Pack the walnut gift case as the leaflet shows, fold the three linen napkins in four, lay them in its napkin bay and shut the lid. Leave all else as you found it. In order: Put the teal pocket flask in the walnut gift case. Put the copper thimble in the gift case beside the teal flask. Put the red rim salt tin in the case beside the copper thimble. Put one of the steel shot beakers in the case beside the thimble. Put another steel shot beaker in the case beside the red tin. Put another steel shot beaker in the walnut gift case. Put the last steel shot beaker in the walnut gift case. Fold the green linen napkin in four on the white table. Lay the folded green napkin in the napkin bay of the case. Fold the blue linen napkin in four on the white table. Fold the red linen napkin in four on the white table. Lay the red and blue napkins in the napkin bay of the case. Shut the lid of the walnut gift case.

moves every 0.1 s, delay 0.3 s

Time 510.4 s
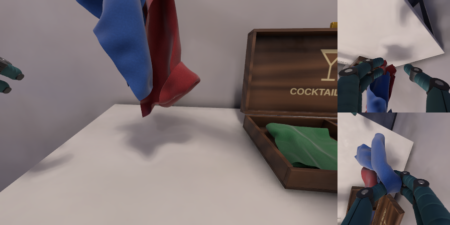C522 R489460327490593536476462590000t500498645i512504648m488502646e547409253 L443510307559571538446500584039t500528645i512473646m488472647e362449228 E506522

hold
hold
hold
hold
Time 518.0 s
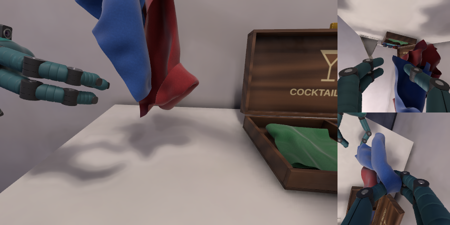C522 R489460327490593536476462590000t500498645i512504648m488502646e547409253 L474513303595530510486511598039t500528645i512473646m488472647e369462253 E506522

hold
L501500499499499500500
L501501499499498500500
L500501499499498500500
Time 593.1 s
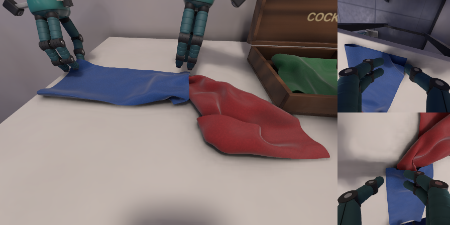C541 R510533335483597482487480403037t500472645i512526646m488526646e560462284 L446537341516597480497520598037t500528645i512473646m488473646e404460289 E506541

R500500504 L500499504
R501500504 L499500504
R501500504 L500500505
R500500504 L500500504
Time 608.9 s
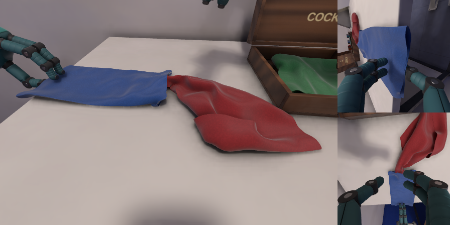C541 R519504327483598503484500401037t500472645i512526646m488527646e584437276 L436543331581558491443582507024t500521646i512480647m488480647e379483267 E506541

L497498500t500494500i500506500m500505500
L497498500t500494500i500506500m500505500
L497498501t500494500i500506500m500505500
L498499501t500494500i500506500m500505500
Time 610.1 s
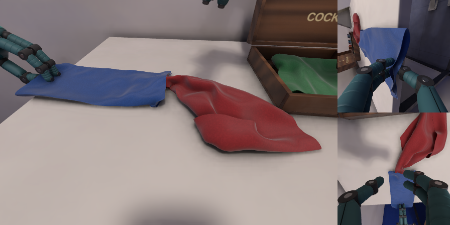C541 R519504327483598503484500401037t500472645i512526646m488527646e583437276 L434541331581558491443582507000t500509647i512494648m488493648e378482267 E506541

Lt500476486i500521489m500518490
hold
Lt500476486i500522489m500518491
Lt500475485m500519490
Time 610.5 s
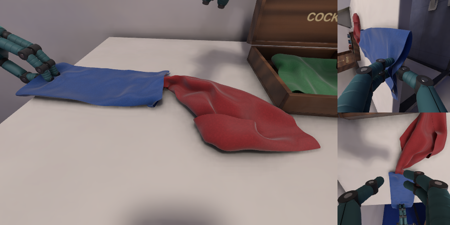C541 R519504327483598503484500401037t500472645i512526646m488527646e583437276 L434541331581558490443582507000t500506646i512493648m488494647e378482267 E506541

L499501500i500523488
L497500500500500501500t500474484
L493498501500500502500
L488496502500500504500m500519490
L485494502501500505500
L484494502501500505500
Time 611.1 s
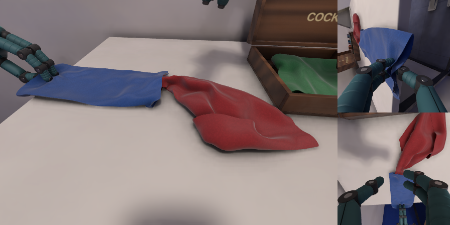C541 R519504327483598503484500401037t500472645i512526646m488527646e583437276 L432541331580559490442581507000t500505646i512495648m488495647e378482267 E506541

L484494502501500505500
L484495502500500506500
L483495502500500507500
L482495502501500507500
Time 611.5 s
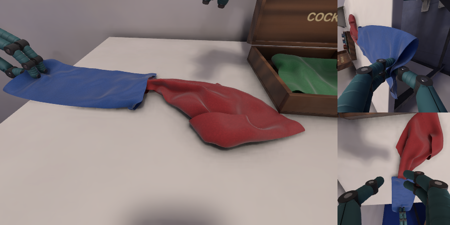C541 R519504327483598503484500401037t500472645i512526646m488527646e584437276 L426539332576565491436576508000t500505646i512495648m488495647e377478266 E506541

L482495502501500507500
L483496502501500507500e499489501
L482496502501500508500e498488501
L482496502501500508500e498490500
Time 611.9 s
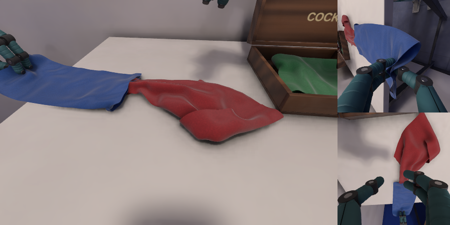C542 R519504327483598503484500401037t500472645i512526646m488527646e583437276 L418537333569572492428569508000t500505646i512495648m488495647e376475266 E506541

L483498501500501507500e499493501
L482495503501500507500
L484496502501500507500
L488496502501500505500
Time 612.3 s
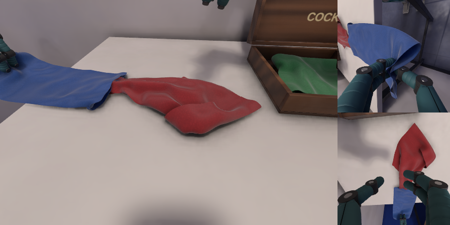C541 R519504327482598503484500401037t500472645i512526646m488527646e584437276 L410535334561579493421561509000t500505646i512495648m488495647e375470266 E506541

L492499501500500503500
hold
hold
hold
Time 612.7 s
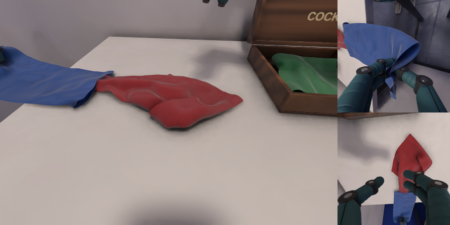C541 R519504327483598503484500401037t500472645i512526646m488527646e584437276 L404534335554584494417555510000t500505646i512495648m488495647e375468266 E506541

hold
L502497499500500502500
L503493499500501503500
L506487498501501505500
L509482497501501507500
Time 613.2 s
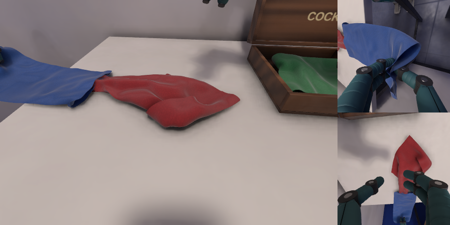C541 R519504327483598503484500401037t500472645i512526646m488527646e584437276 L405534335553584493416554510000t500505646i512495648m488495647e374468265 E506541

L511480497501502508500
L513481497501502509500
L515484496501502509500
L516485496502502509500
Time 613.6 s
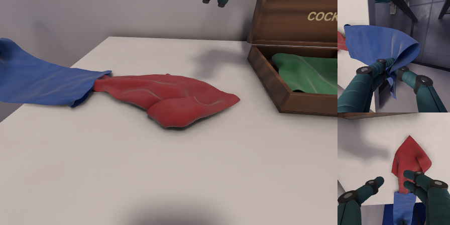C542 R519504327483598503484500401037t500472645i512526646m488527646e584437276 L408527333545589494412545512000t500505645i512495648m488495647e373462264 E506541

L518487495502502509500
L519488495501501509500
L520491496501501510500e506489506
L521492496501501510500
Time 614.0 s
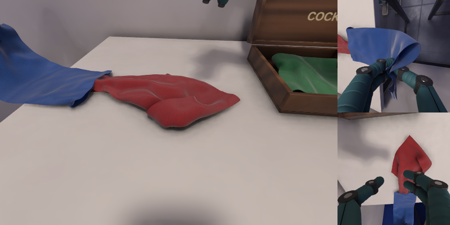C541 R519504327483598503484500401037t500472645i512526646m488527646e584437276 L415520332532595495407532516000t500505645i512495648m488494647e373457264 E506541

L521492496502501510500
L521495495502502509500
L522498495502502509500
L522500495502501510500
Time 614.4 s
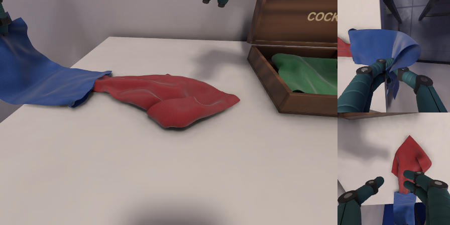C541 R519504327483598503484500401037t500472645i512526646m488527646e584437276 L423517330517598497403518518000t500504645i512495648m488494647e376453267 E506541

L522501495501501510500
L522503496501501510500
L522504496502501509500
L522506495502502509500
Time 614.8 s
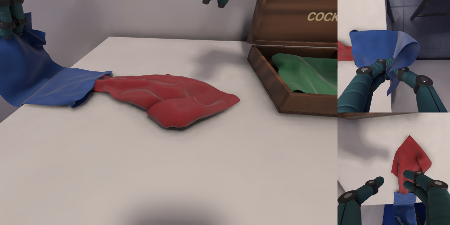C541 R519504327483598503484500401037t500472645i512526646m488527646e584437276 L432516327503600499402503520000t500504645i512495648m488494647e381452272 E506541

L521507495502502509500
L520509496502501508500e520500515
L519510496502501507500
L517510497502502506500
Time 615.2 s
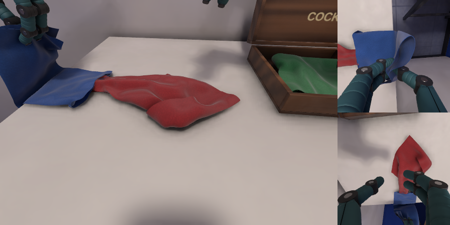C541 R519504327483598503484500401037t500472645i512526646m488527646e584437276 L441519325489599502403489522000t500504645i512495648m488494647e388453279 E506541

L515513496501501505500
L514512497501501504500
L514511497501501504500
L513511497501501504500
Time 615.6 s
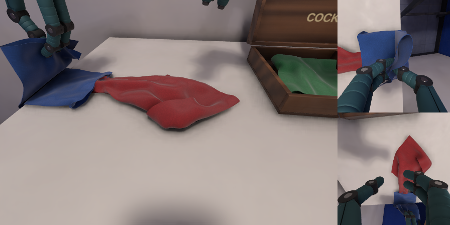C541 R519505327483598503484500401037t500472645i512526646m488527646e583437276 L448524324480598505405479523000t500504645i512495648m488494647e396455284 E506541

L511509498501501504500
L507506499
L504503500
hold
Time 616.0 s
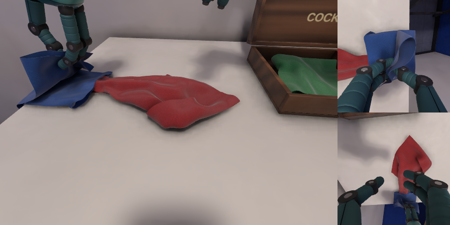C541 R519505327483598503484500401037t500472645i512526646m488527646e583437276 L454529323474596507407473524000t500504645i512495648m488494647e402458288 E506541

hold
hold
hold
hold
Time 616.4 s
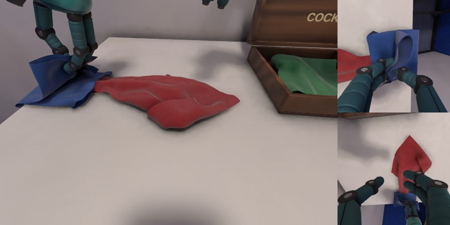C541 R519505327483598503484500401037t500472645i512526646m488527646e583437276 L455529323474596507407473524000t500504645i512495648m488494647e403458289 E506541

L502502500500500501500
L504504501500500502500
L506506501501500502500
L507507501501500502500
L506508499500500502500
L504507498
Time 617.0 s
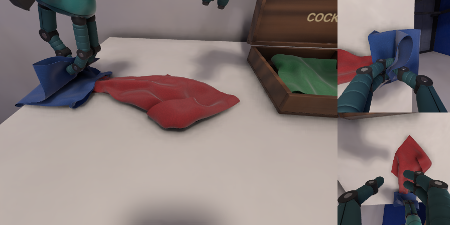C541 R519505327483598503484500401037t500472645i512526646m488527646e583437276 L456531323472596507407471524000t500504645i512495648m488494647e406459290 E506541

L503507497
L503507497
L502507497
L502506498
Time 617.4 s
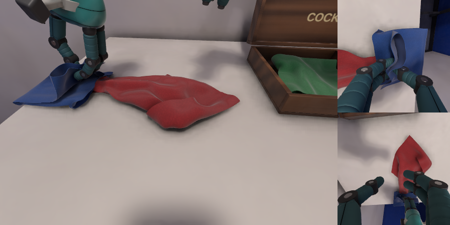C541 R519505327483598503484500401037t500472645i512526646m488527646e583437276 L458534322470595507408469524000t500504645i512495648m488494647e408461291 E506541

hold
hold
hold
L500500499
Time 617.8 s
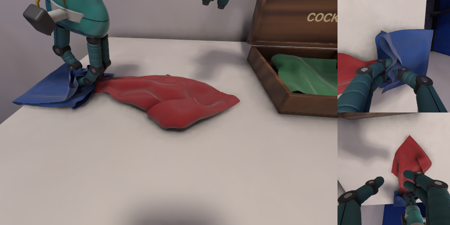C541 R519505327483598503484500401037t500472645i512526646m488527646e583437276 L459537321470595507408469524000t500504645i512495648m488494647e409463291 E506541

hold
L501500500500500499500t500481489i500517491m500515492
L502499500500500497500t500499496i500501496m500499497
L503498500499500496500t500518500i500484499m500484500
L503498499499500496500t500522501i500479499m500480500
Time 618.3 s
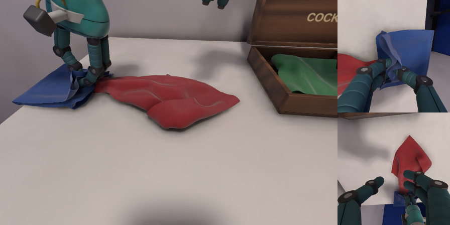C541 R519505327483598503484500401037t500472645i512526646m488527646e583437276 L459537321470595507408469524000t500504645i512495648m488494647e409463291 E506541

L503498500499500496500t500523502i500480500m500481501
L504499500499500495500t500511500i500489500m500490500
L504499499498500495500t500504500i500496500m500496500
L503499499498500495500
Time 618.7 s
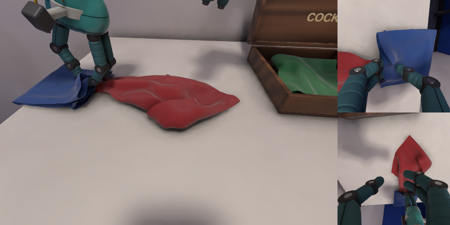C541 R519505327483598503484500401037t500472645i512526646m488527646e583437276 L461536321476597506406475524025t500521645i512479646m488479646e407463290 E506541

L503498500499500496500
L503498500499500496500
L504498499499500495500
L503499499499500495500
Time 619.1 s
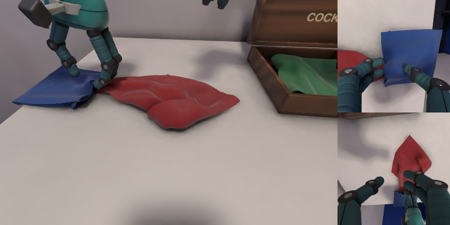C541 R519505327483598503484500401037t500472645i512526646m488527646e583437276 L462535321483598504405482525038t500528645i512473646m488473646e405463289 E506541

L503499499499500496500
L503499500499500496500
L503499500499500496500
hold
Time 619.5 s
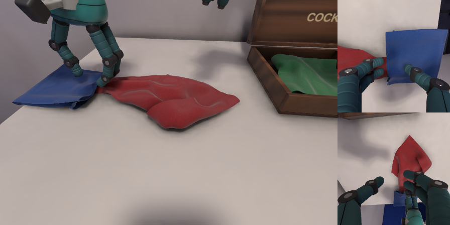C541 R519505327483598503484500401037t500472645i512526646m488527646e583437276 L464535320489599503404489525038t500528645i512473646m488473646e403463288 E506541

hold
L499500500
L496499501
L493499502500499499500
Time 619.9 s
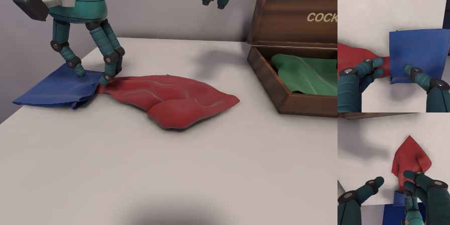C541 R519505327483598503484500401037t500472645i512526646m488527646e583437276 L465534320493600502404493525038t500528645i512473646m488473646e402464288 E506541

L488499504499499497500
L483498506499498497500
L481498507499498497500
L482499506499498497500e486495492
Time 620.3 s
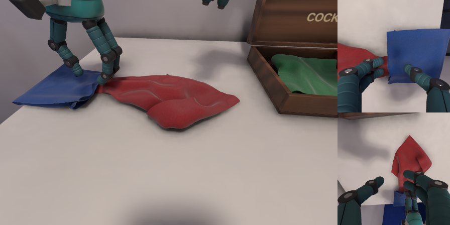C541 R519505327482598503484500401037t500472645i512526646m488527646e583437276 L463534321495600501403494525038t500528645i512473646m488473646e399464286 E506541

L483500506
L484501506500499499500
L485502505500499499500
L486504504
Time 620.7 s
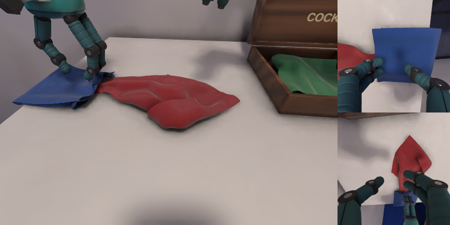C541 R519505327482598503484500401037t500472645i512526646m488527646e584437276 L455533324499600500402499522038t500528645i512473646m488473646e394462283 E506541

L489506503500499500500
L493509502
L497510501
L500509500
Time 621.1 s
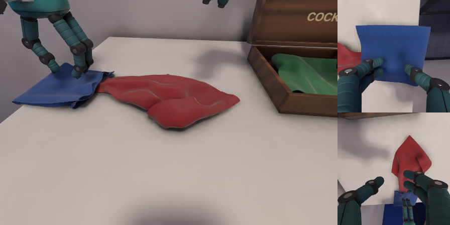C541 R519504327483598503484500401037t500472645i512526646m488527646e584437276 L449534326500600500402500521038t500528645i512473646m488473646e390462281 E506541

L501508500
L500507500
hold
hold
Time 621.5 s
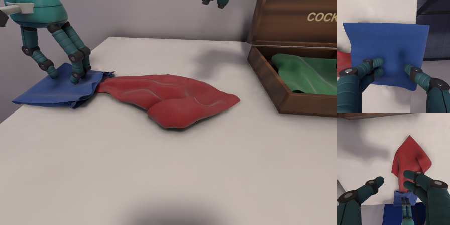C541 R519504327483598503484500401037t500472645i512526646m488527646e584437276 L448538326500600500402500520038t500528645i512473646m488473646e390464281 E506541

hold
hold
L498501500i500500501
L497501500500499500500m500500501
L496501500500498500500
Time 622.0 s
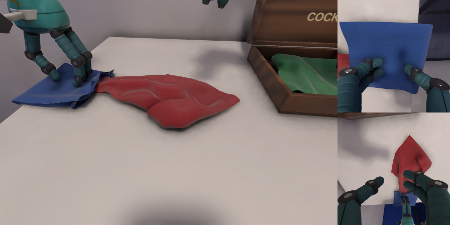C541 R519504327483598503484500401037t500472645i512526646m488527646e583437276 L448539326500600500402500520039t500528645i512473646m488473646e390465281 E506541

L496501500500498501500
L495502501500498501500i500501500m500501500
L495502501500498500500
L495502501500498500500m500502500
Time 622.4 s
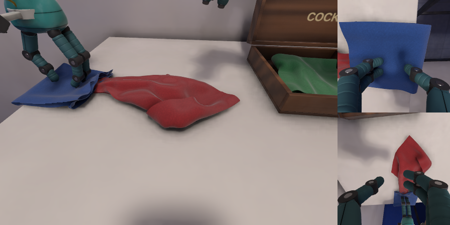C541 R519504327482598503484500401037t500472645i512526646m488527646e583437276 L446539326500600500402500518039t500528645i512472647m488472647e390465280 E506541

L496502500i500501500
L497501500500499501500
hold
Li500501500
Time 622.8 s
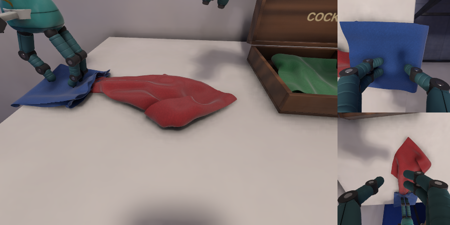C541 R519504327482598503484500401037t500472645i512526646m488527646e583437276 L445539327500600500401500516039t500528645i512473647m488473647e389465280 E506541

hold
Lt500504500i500497500m500497500
L500499500500500499500i500496500m500496500
L499495500500500498500t500503500i500495500m500496500
L497489501499499496500m500497500
L496485501499499494500i500499500
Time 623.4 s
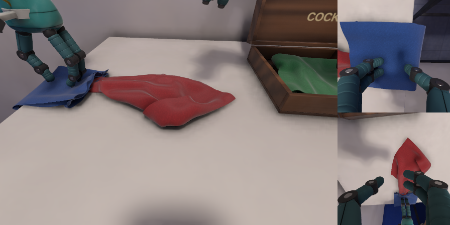C541 R519504327483598503484500401037t500472645i512526646m488527646e583437276 L444539327500600500401500516041t500530645i512472647m488472647e388464279 E506541

L492487501499500491500
L489491501499500489500
L486495501498499488500
L486496501498499487500
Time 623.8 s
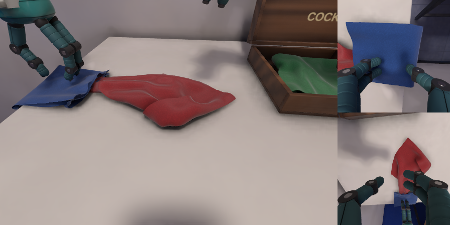C542 R519504327482598503484500401037t500472645i512526646m488527646e584437276 L443534327508600499401508515046t500532645i512469647m488469647e384462276 E506541

L485497501498499487500
L484498501498499487500
L484498502498499487500
L485499502498499487500
